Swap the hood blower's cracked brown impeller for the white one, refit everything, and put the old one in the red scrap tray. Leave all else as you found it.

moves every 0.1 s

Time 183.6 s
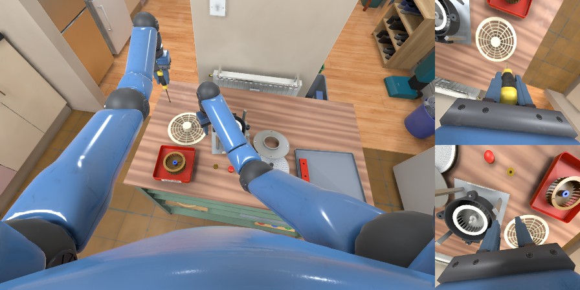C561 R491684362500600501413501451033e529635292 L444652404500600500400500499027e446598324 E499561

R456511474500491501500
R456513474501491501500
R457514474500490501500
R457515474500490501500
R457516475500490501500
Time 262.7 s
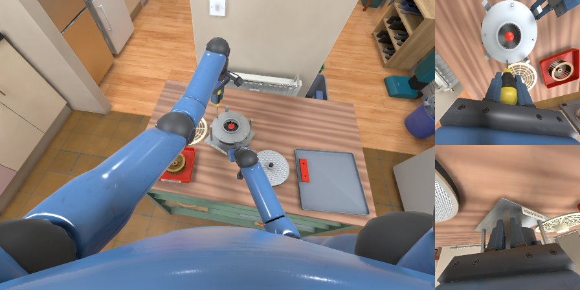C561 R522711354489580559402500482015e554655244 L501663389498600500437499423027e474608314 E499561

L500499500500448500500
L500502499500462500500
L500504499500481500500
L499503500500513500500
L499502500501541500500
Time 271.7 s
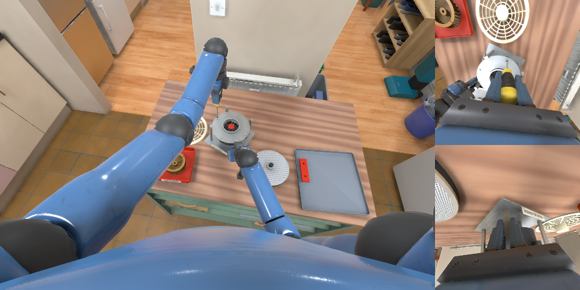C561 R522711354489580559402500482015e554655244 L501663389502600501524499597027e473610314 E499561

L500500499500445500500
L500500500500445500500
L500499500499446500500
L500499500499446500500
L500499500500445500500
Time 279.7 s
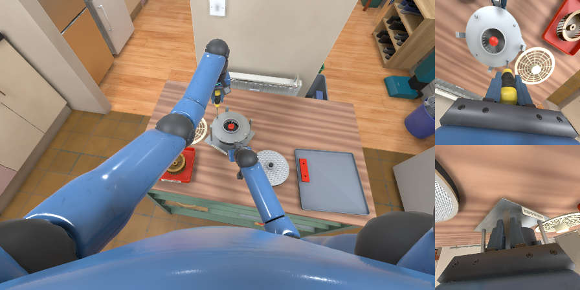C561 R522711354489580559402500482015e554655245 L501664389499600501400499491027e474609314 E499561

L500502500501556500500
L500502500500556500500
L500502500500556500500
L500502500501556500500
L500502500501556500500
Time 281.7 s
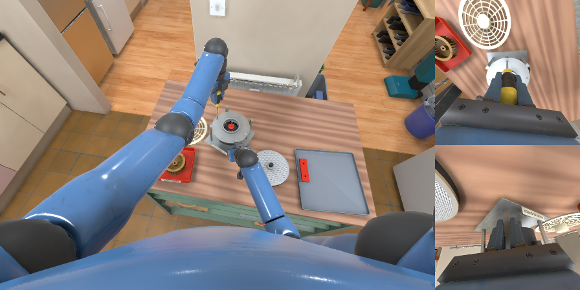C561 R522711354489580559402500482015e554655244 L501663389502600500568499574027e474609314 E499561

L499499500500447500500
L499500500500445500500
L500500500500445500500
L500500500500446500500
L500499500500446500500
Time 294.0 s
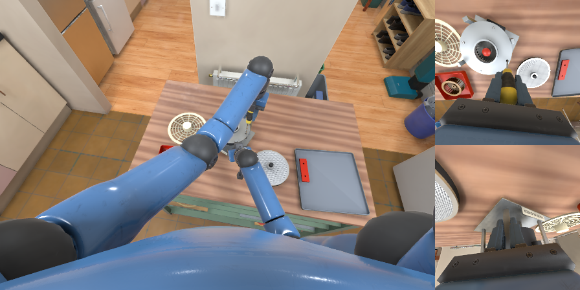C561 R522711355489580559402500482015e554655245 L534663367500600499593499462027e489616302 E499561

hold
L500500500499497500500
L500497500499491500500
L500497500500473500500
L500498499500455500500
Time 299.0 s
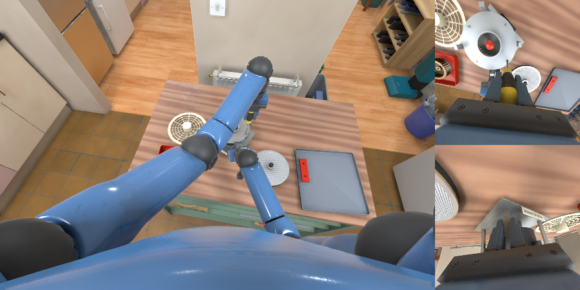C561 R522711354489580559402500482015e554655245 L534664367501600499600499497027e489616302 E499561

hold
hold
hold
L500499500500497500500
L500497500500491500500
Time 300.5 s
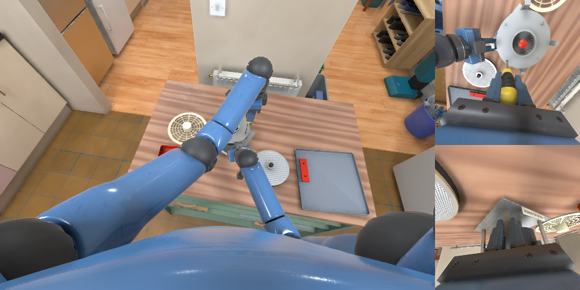C561 R522711354489580559402500482015e555655244 L534663367501600501493499600027e489617301 E499561

L500499499500446500500
L500499499500446500500
L500500500500445500500
L500500500500445500500
L500500500500445500500
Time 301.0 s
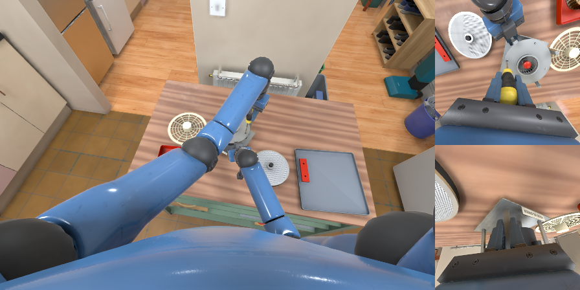C561 R522711354489580559402500482015e554655244 L534663367499600502410499544027e489617301 E499561

L500499500500446500500
L500499499500446500500
L500500499500445500500
L500500500500445500500
L500499500500445500500
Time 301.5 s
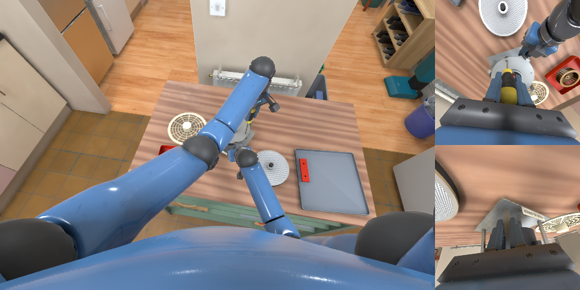C561 R522711354489580559402500482015e554655244 L534663367498600500417498444027e490616301 E499561

L500499500500445500500
L500500499501448500500
L500502499501462500500
L500504499500482500500
L499503500500513500500
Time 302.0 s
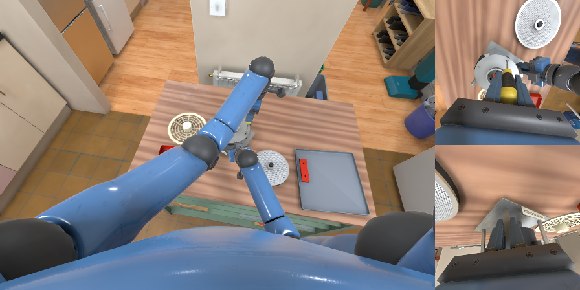C561 R522711354489580559402500482015e555655244 L534664367498600500479499402027e490615302 E499561

L499502500500541500500
L500502500500553500500
L500502500500556500500
L500502500500556500500
L500502500500556500500
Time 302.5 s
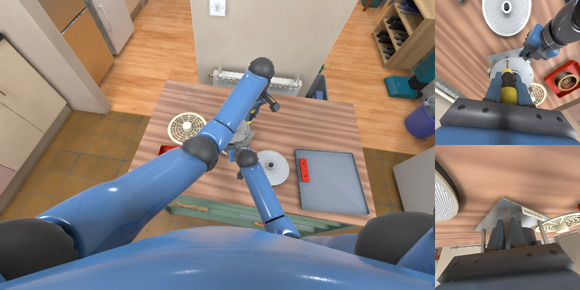C561 R522711354489580559402500482015e555655245 L534664367499600501410499457027e490616301 E499561

L500502500500556501500
L500502500500556500500
L500502500500556500500
L500502500500556500500
L500502500500556500500
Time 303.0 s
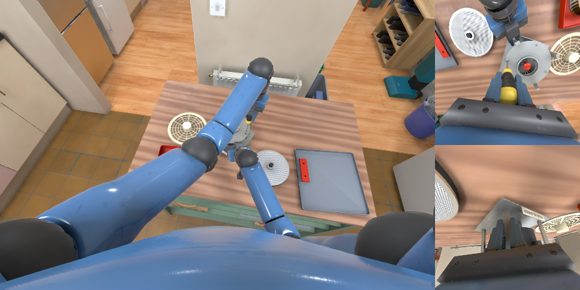C561 R522711355489580559402500482015e555655245 L534664367500600502417499556027e489617301 E499561

L500502500500556500500
L500502499500556500500
L500502499501556500500
L500502499500556500500
L500502500500556500500
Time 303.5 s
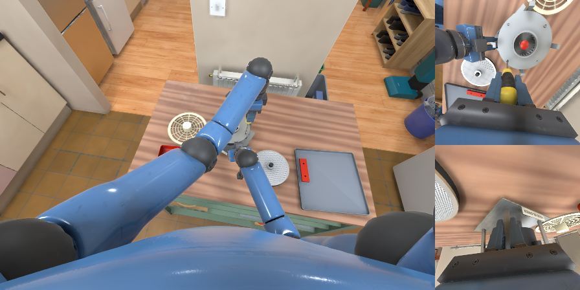C561 R522711355489580559402500482015e555655245 L534664367502600501508499600027e489617301 E499561

L500502500500556500500
L500501499500556500500
L500501499500556500500
L500501499500555500500
L500501500500555500500
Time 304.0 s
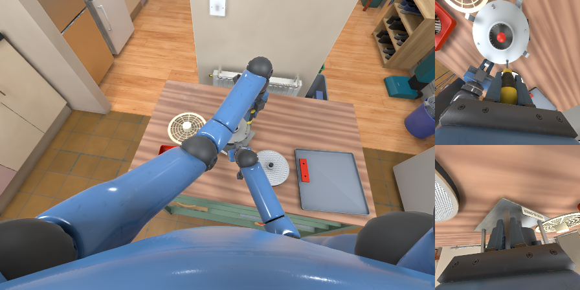C561 R522711354489580559402500482015e554655244 L534664367501600499590499543027e489616301 E499561

L500501500500552500500
L500501500500532500500
L500501500500511500500
hold
hold
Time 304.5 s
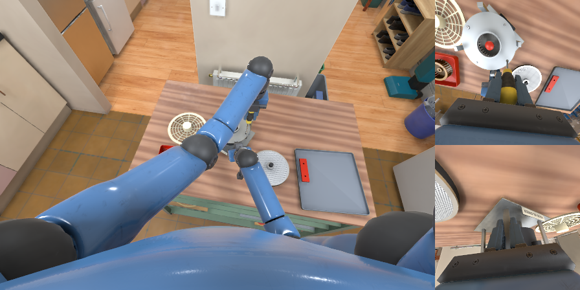C561 R522711354489580559402500482015e554655245 L534664367501600499600499494027e489616302 E499561

L500499500500497500500
L500497500500491500500
L500497500500472500500
L500498500500454500500
L500499499500447500500
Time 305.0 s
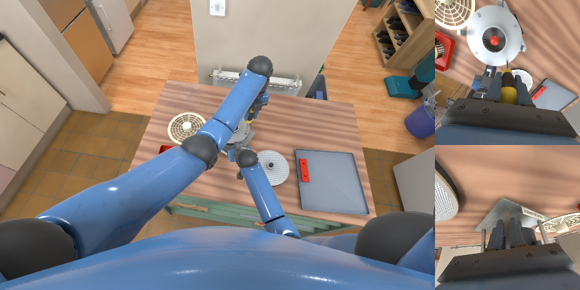C561 R522711354489580559402500482015e554655244 L534663367501600499597499524027e489616302 E499561

L500499500500446500500
L500500500500446500500
L500500500500445500500
L500500500500445500500
L500500500500445500500
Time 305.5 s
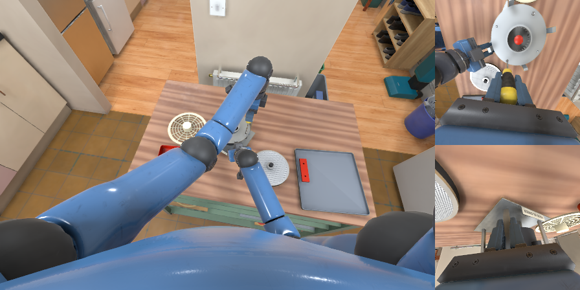C561 R522711354489580559402500482015e555655244 L534663367502600501528499596027e489617301 E499561

L500500500500445500500
L500499499500446500500
L500499499500446500500
L500500500500446500500
L500500500500445500500
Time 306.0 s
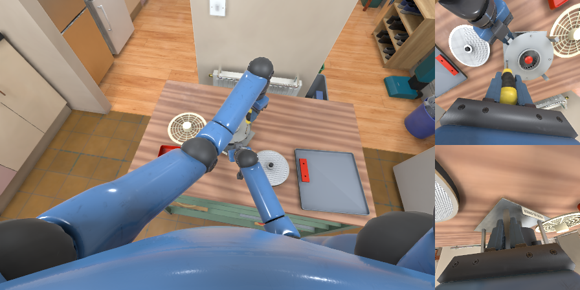C561 R522711354489580559402500482015e554655244 L534663367500600502424499565027e489617301 E499561

L500499500500445500500
L500499500500445500500
L499500500500445500500
L499500499500446500500
L500499499500446500500
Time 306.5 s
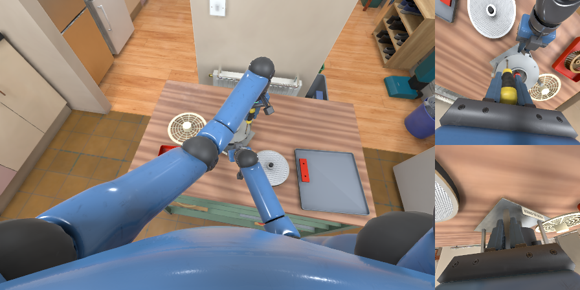C561 R522711354489580559402500482015e554655244 L534663367499600501403499477027e490616301 E499561

L500499499500445500500
L500499500500445500500
L500500500500445500500
L500500500500448500500
L500502500500462500500
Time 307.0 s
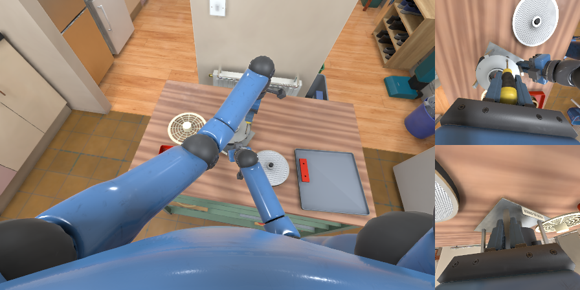C561 R522711354489580559402500482015e555655244 L534663367498600499480499402027e490615302 E499561

L500504499500482500500
L500503499500513500500
L500502499500541500500
L500502500500553500500
L500502500500556500500
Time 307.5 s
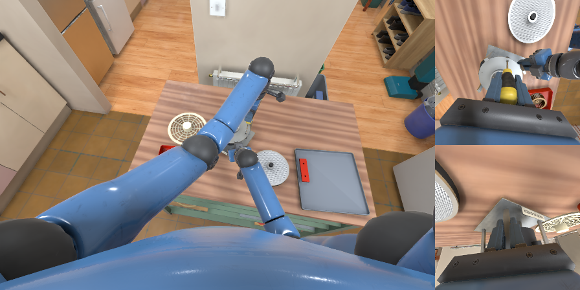C561 R522711355489580559402500482015e555655245 L534664367499600500449499414027e490616302 E499561

L500502500500556500500
L500502500500556500500
L500502500500556501500
L500502500500556500500
L500502500500556500500
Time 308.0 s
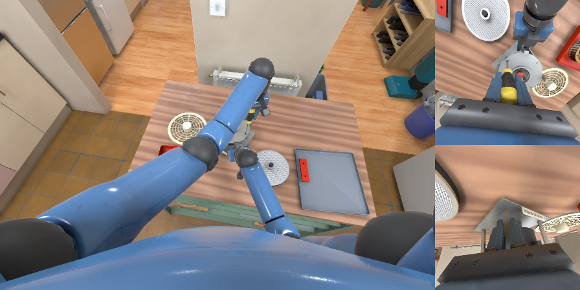C561 R522711355489580559402500482015e554655245 L534664367499600501400499502027e490617301 E499561

L500502500500556500500
L500502499500556500500
L500502499500556500500
L500502500500556500500
L500502500500556500500
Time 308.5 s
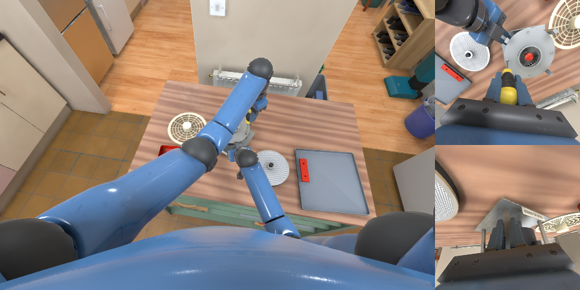C561 R522711354489580559402500482015e555655245 L534664367501600501452499587027e489617301 E499561

L500502499500556500500
L500502499501556500500
L500502499500556500500
L500501500500556500500
L500501500500556500500
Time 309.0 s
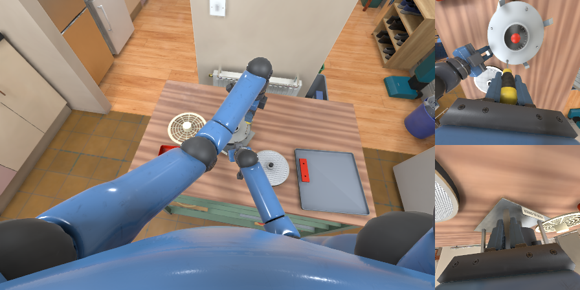C561 R522711354489580559402500482015e555655245 L534664367502600500551499586027e489617301 E499561

L500501500500556500500
L500501499500555500500
L500501499500551500500
L500501500500531500500
L500501500500511500500
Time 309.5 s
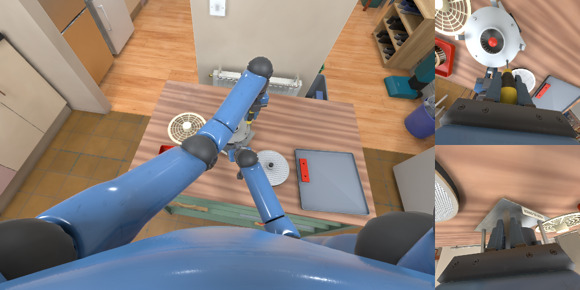C561 R522711354489580559402500482015e555655245 L534664367501600499599499513027e489616302 E499561

hold
hold
L500499500500496500500
L500497500500490500500
L500497500500473500500
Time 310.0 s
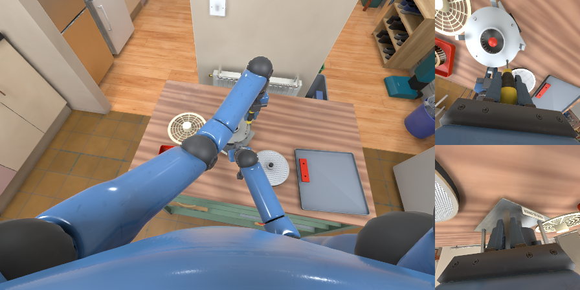C561 R522711354489580559402500482015e554655244 L534664367501600499599499515027e489616302 E499561

L500498500500455500500
L500499500500447500500
L500500500500445500500
L500500500500445500500
L500499500500445500500
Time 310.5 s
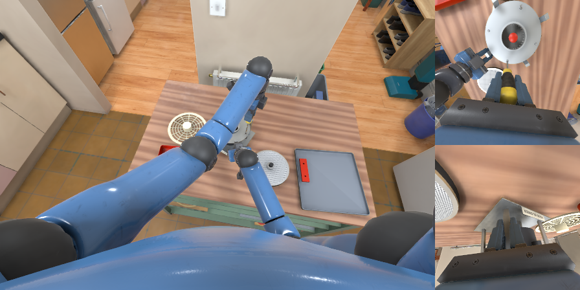C561 R522711354489580559402500482015e555655244 L534663367502600500551499586027e489617301 E499561

L500499500500446500500
L500500499500446500500
L500500499500445500500
L500500500500445500500
L500499500500445500500
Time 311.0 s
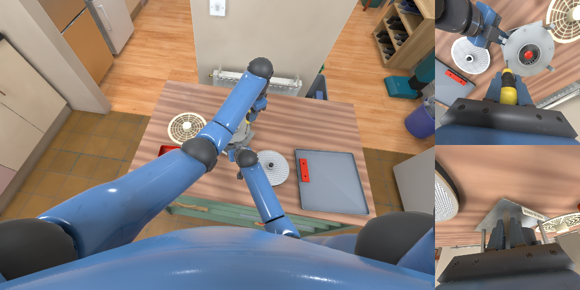C561 R522711354489580559402500482015e555655244 L534663367501600502442499582027e489617301 E499561

L500499500500446500500
L500500500500446500500
L500500500500445500500
L500499499500445500500
L500499499500445500500
